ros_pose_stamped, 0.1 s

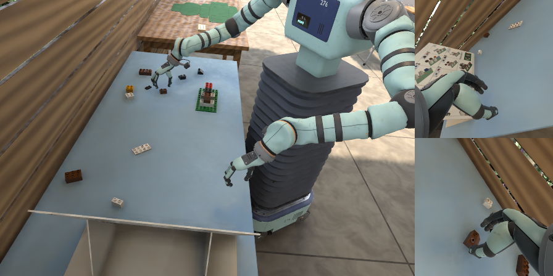R 506 -377 781, 0 0 -100, 99 -14 0, 45, tips 13 11 105, 18 69 105, 3 68 105. L 511 300 831, 0 0 -100, -99 17 0, 41, tips 12 -12 104, 18 -66 105, 3 -66 106. Base. Camera 885 720 1448, -39 -66 -65, -89 45 9
right_pose: {position: {x: 0.5065, y: -0.3772, z: 0.7809}, orientation: {x: -0.754, y: -0.657, z: -0.003, w: 0.001}}
right_gripper: {position: 0.0452}
right_thumb: {thumb_x: 0.0128, thumb_y: 0.0107, thumb_z: 0.1046}
right_index: {index_x: 0.0177, index_y: 0.0685, index_z: 0.1055}
right_middle: {middle_x: 0.0034, middle_y: 0.0684, middle_z: 0.1050}
left_pose: {position: {x: 0.5106, y: 0.2996, z: 0.8309}, orientation: {x: 0.644, y: -0.765, z: 0.001, w: 0.002}}
left_gripper: {position: 0.0413}
left_thumb: {thumb_x: 0.0123, thumb_y: -0.0124, thumb_z: 0.1043}
left_index: {index_x: 0.0178, index_y: -0.0665, index_z: 0.1053}
left_middle: {middle_x: 0.0030, middle_y: -0.0661, middle_z: 0.1056}
base: {forward: 0.0000, left: 0.0000, turn_left: 0.000}

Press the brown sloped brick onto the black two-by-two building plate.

right_pose: {position: {x: 0.5062, y: -0.3773, z: 0.7685}, orientation: {x: -0.753, y: -0.657, z: -0.002, w: 0.000}}
right_gripper: {position: 0.0456}
right_thumb: {thumb_x: 0.0130, thumb_y: 0.0103, thumb_z: 0.1047}
right_index: {index_x: 0.0177, index_y: 0.0691, index_z: 0.1055}
right_middle: {middle_x: 0.0034, middle_y: 0.0686, middle_z: 0.1050}
left_pose: {position: {x: 0.5105, y: 0.2998, z: 0.8308}, orientation: {x: 0.644, y: -0.765, z: 0.001, w: 0.002}}
left_thumb: {thumb_x: 0.0122, thumb_y: -0.0120, thumb_z: 0.1043}
left_index: {index_x: 0.0173, index_y: -0.0663, index_z: 0.1053}
left_middle: {middle_x: 0.0030, middle_y: -0.0660, middle_z: 0.1056}
base: {forward: 0.0000, left: -0.0002, turn_left: 0.000}
